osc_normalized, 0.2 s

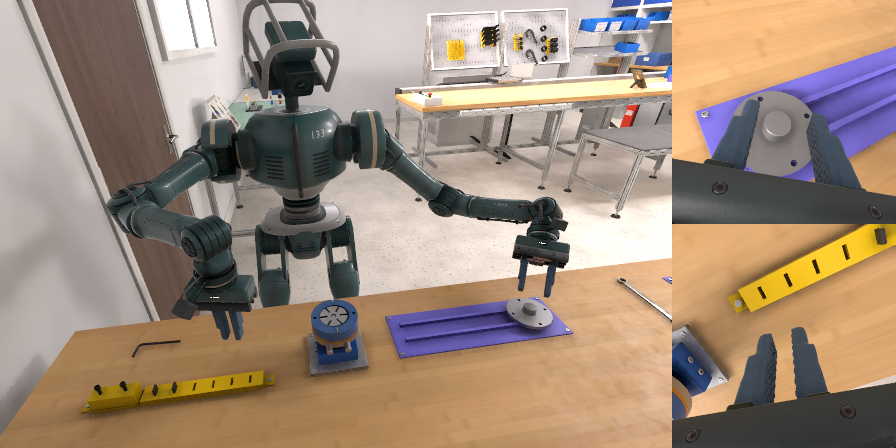R 550 -156 123, 0 0 -100, -21 -98 0, 15. L 489 512 76, 68 -47 -56, -58 -82 -1, 42. Base. Camera 1036 -2 604, -87 10 -48, 13 99 -4

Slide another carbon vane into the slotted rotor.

[0.056, -0.260, -0.098, -0.009, -0.008, 0.096, 0.73, 0.000, 0.000, 0.000, 0.000, 0.000, 0.000, 0.24, 0.000, 0.000, 0.000]
